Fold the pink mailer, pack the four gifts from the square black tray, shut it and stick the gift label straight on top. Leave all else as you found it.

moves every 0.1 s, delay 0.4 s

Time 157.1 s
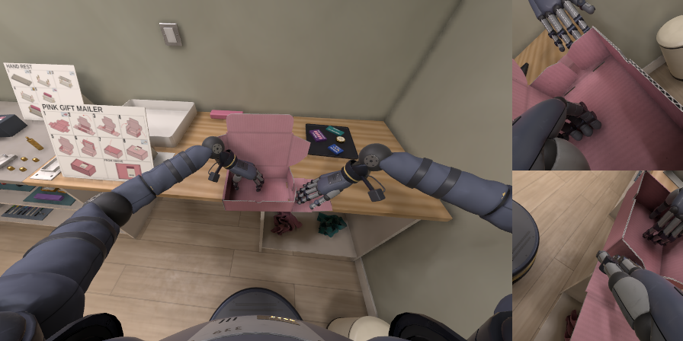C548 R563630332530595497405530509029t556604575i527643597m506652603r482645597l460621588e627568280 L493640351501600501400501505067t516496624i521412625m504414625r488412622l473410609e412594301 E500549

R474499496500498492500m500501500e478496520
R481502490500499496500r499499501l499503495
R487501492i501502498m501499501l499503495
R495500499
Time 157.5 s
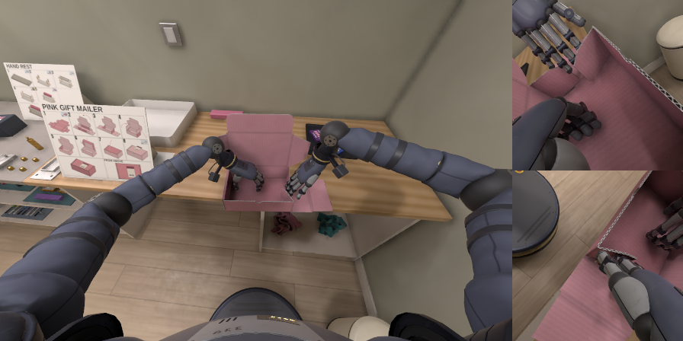C548 R552623339554584500416554501029t556604575i526642598m503654601r483646597l461620589e611567299 L493640351501600501400501505067t516495624i521412625m505414625r488412622l473410609e413594301 E500549

R504498506499500501500l499502497
R512496513499500503500i501501499l500499500
R517492513499500504500
R518485508500501505500i501500500
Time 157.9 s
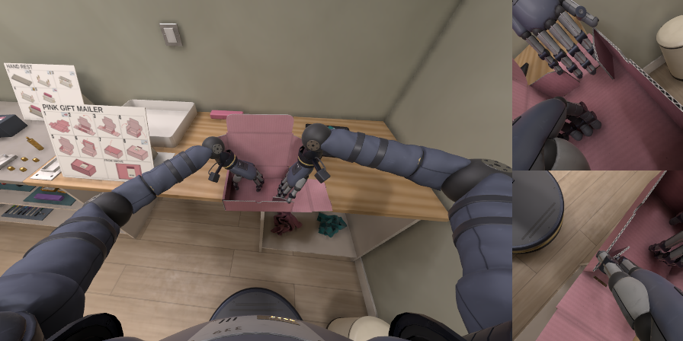C548 R546623336557582501418557500030t556604575i526644597m504653602r482645598l460621587e607566302 L493640351501600501400501505067t516495624i521412625m505414625r488412622l473410609e413594301 E500549

R516480503500502506500i501498501l499504495
R514478500500502506500
R511482500500502504500i500500499
R506491501499501502500
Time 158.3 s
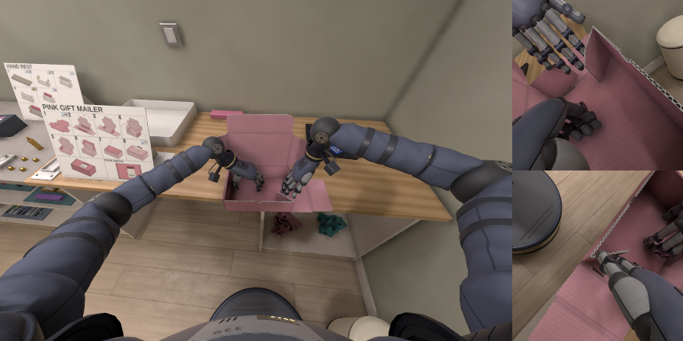C548 R551620339554584500416554500030t556604575i527645596m504653602r482645598l461619590e610565300 L493640351501600501400501505067t516495624i521412625m505414625r488412622l473410609e413594301 E500549

Ri499501500
Rl500502497
hold
hold
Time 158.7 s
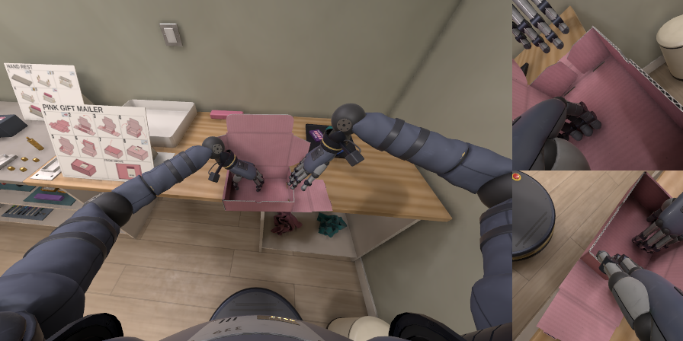C548 R556611338547588499412547503030t556604575i527643596m504653602r482645598l460621588e617562294 L493640351501600501400501505067t516495624i521412625m504414625r488412622l473410609e412594301 E500549

R514511481501504506500
R530521460501507512500
R539526448501509515500
R538528448501509516500
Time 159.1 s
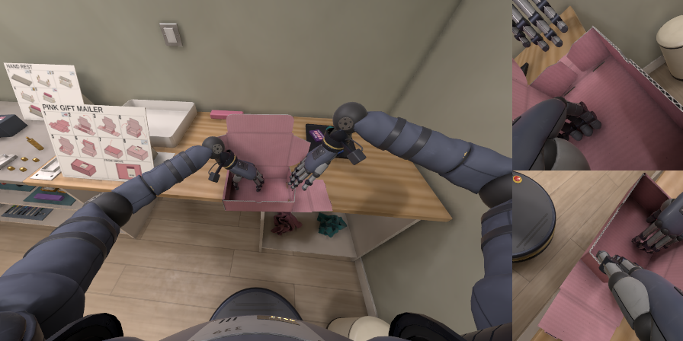C548 R557611338547588499412547503030t556604575i527644597m504653602r482645598l461620588e617562294 L493640351501600501400500505067t516495624i521412625m504414625r488412622l473410609e413594301 E500549

R532532453502509517500
R525538459502510519500
R511548466503509520500
R498555473504508519500
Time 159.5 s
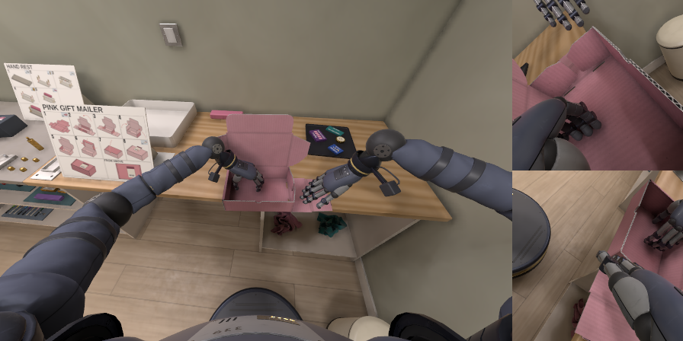C548 R570621318528596497405528514030t556604575i526644597m504653602r482645598l461620588e635562265 L493640351501600501400501505067t516496624i521412625m504414625r488412622l473410609e412594301 E500549

R490555480505507517500
R488552487505506515500
R487550497505504513500
R486549507505503513500
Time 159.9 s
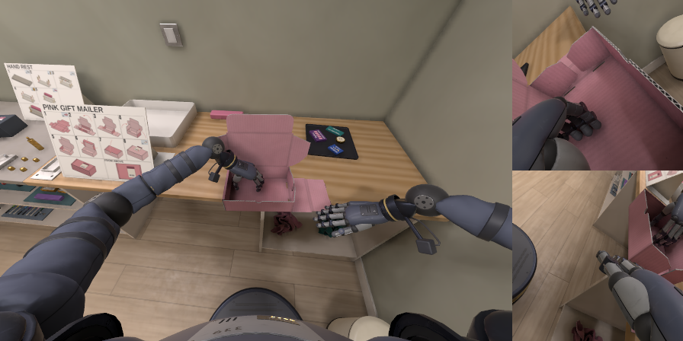C548 R574641302499600500404499527030t556604575i526644597m504653602r482645598l461620588e640556243 L493640351501600501400501505067t516495624i521412625m504414625r488412622l473410609e412594301 E500549

R486538517504503510500e491540514
R487520525502502505500e492531510
R491506527
R495500525
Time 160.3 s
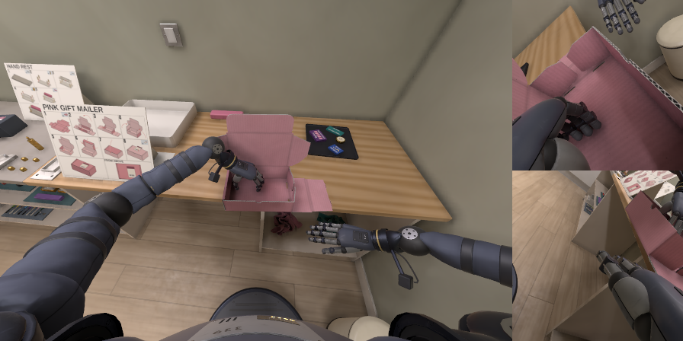C548 R568662299479597507408477533030t556604575i526644597m504653602r482645598l461620588e638566248 L493640351501600501400500505067t516495624i521412625m504414625r488412622l473410609e413594301 E500549

R498487518
R500470509499500498500
R502466506499500497500
R502474509499500497500
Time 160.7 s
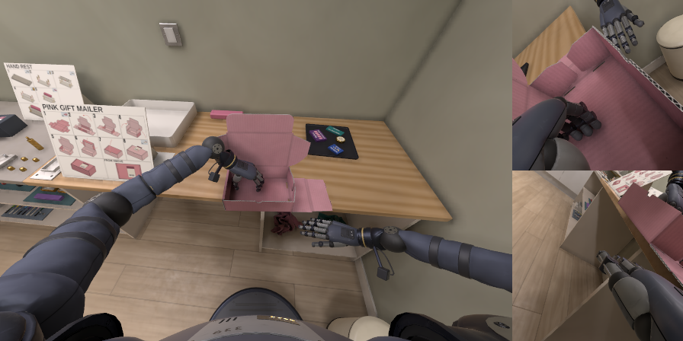C548 R564667309474596509410473534030t556604575i526644597m504653602r482645598l461620588e636576252 L493640351501600501400500505067t516495624i521412625m504414625r488412622l473410609e413594301 E500549

R503482517498500496500l499503496
R504484528497499495500r498502498
R507480538497497494500
R509474546497495492500r496503497
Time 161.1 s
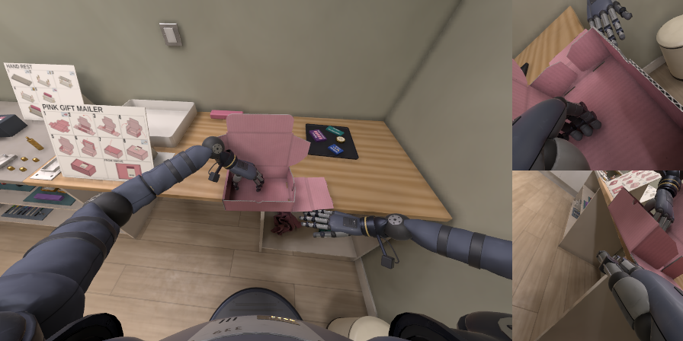C548 R565655312478597509409476534030t556604575i526644597m504653602r484643599l461620589e638568252 L493640351501600501400500505067t516495624i521412625m504414625r488412622l473410609e413594301 E500549

R504472540498495494500r495505494e493498526
R494475525499496497500m496502498r497503495
R486481512500498500500m496503496r498503495
R481487506m495504496r499503495
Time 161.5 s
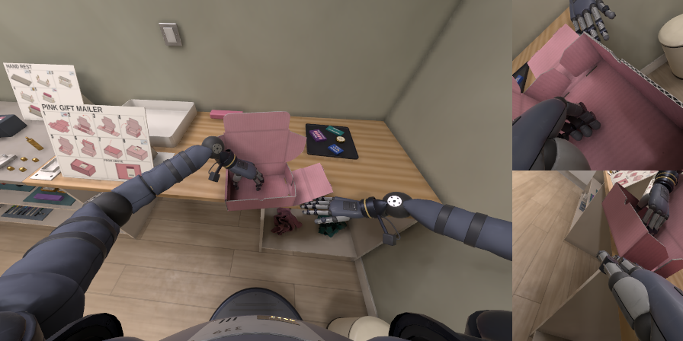C548 R568647324487599504405487530029t556604575i526644597m509652604r483643600l461621588e636568259 L493640352501600501400500504067t517495624i520412625m503414625r488412622l473410609e412594301 E500549

R479492503500500501500m494503497r499506491
R479496502r500507490
R486499501m493502497r501509487
R499503501r502511485
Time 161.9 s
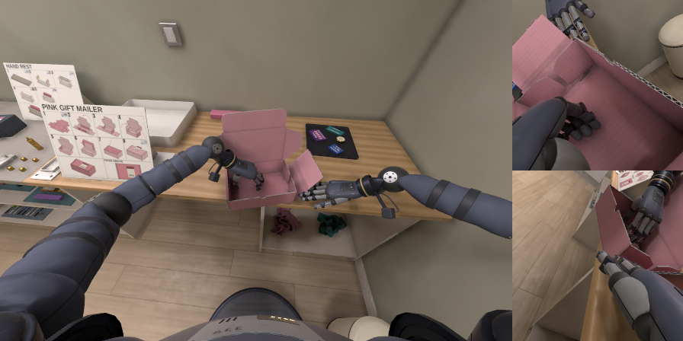C548 R564639330490600502404490526030t556604575i526644597m509653602r480640603l461621588e634567264 L493640352500600501400500504067t516496624i520412625m503414625r488412622l473410609e412594301 E500549

R515506501m495505494r502511484
R527507499m496503497r503510485
R533500493500498502500r504507487
R533491487501497503500m497498502r505506490
